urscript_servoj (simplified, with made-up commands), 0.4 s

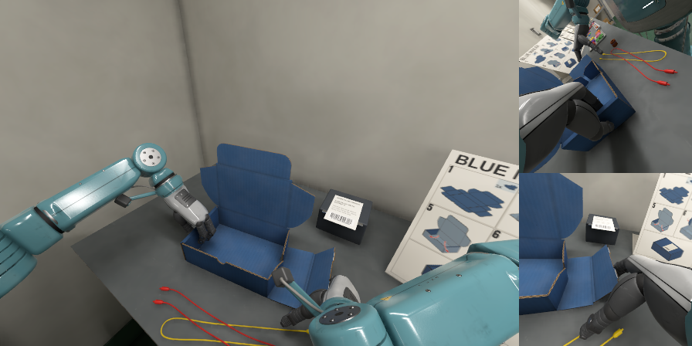R joints 100 21 -99 137 46 -110 170, 435 -55 836, 28 39 -88, 68 -72 -11, 96, tips 15 -13 123, 20 107 123, 4 106 125. L joints 81 42 -58 77 105 -90 -74, 554 216 833, 3 -1 -100, 27 96 0, 3, tips 12 -38 123, 17 -56 123, 3 -57 124. Torso joints 171. Base. Head 8 31. Camera 216 11 1246, 85 12 -52, 13 -99 0
right: servoj([1.7401, 0.3716, -1.7322, 2.3993, 0.7984, -1.9221, 2.9609])
right: rq_move(0)
right: set_thumb([0.015, -0.013, 0.123])
right: set_index([0.020, 0.107, 0.123])
right: set_middle([0.004, 0.106, 0.125])
left: servoj([1.4192, 0.7305, -1.0104, 1.3522, 1.8329, -1.5637, -1.2929])
left: rq_move(247)
left: set_thumb([0.012, -0.038, 0.123])
left: set_index([0.017, -0.056, 0.123])
left: set_middle([0.003, -0.057, 0.124])
set_torso([0.171])
set_base([0.000, 0.000, 0.0000])
set_head([0.1348, 0.5474])

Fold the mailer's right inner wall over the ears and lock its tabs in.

right: servoj([1.7649, 0.2232, -1.6599, 2.2574, 0.8918, -1.9892, 2.9285])
right: set_index([0.021, 0.104, 0.124])
right: set_middle([0.004, 0.105, 0.126])
left: servoj([1.3991, 0.7163, -1.0259, 1.3197, 1.8180, -1.5549, -1.3174])
left: rq_move(255)
left: set_thumb([0.019, -0.067, 0.109])
left: set_index([0.020, -0.038, 0.115])
left: set_middle([0.005, -0.047, 0.119])
set_torso([0.169])
set_base([0.000, 0.000, -0.0003])
